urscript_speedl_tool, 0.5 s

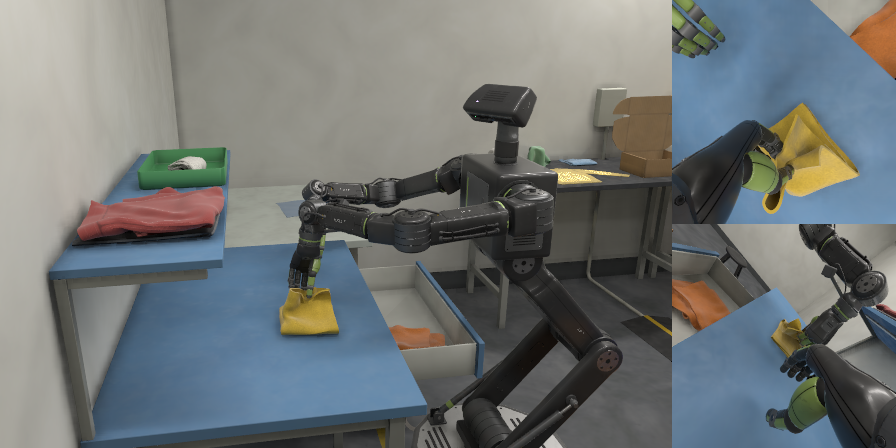R -75 670 1703, -16 96 -23, 18 -20 -96, 57, tips 15 11 125, 21 83 125, 4 83 125, -13 83 121, -28 86 109. L -83 677 1439, -7 73 -68, 19 -66 -73, 5, tips 16 -40 123, 21 -59 125, 4 -60 125, -13 -55 121, -28 -57 109. Base. Camera 1574, 0 31 95, 100 1 0

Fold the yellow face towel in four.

speedl(in_tool([0.000, 0.000, 0.000, 0.00, 0.00, 0.00]), a=5) # right
rq_move(104) # right
set_thumb([0.000, 0.000, 0.000]) # right
set_index([0.000, 0.000, 0.000]) # right
set_middle([0.000, 0.000, 0.000]) # right
set_ring([0.000, 0.000, 0.000]) # right
set_little([0.000, 0.000, 0.000]) # right
speedl(in_tool([0.001, -0.012, 0.001, -0.06, 0.00, 0.00]), a=5) # left
rq_move(254) # left
set_thumb([0.000, 0.000, 0.000]) # left
set_index([0.000, 0.000, 0.000]) # left
set_middle([0.000, 0.000, 0.000]) # left
set_ring([0.000, 0.000, 0.000]) # left
set_little([0.000, 0.000, 0.000]) # left
set_base([0.000, 0.000, 0.000])
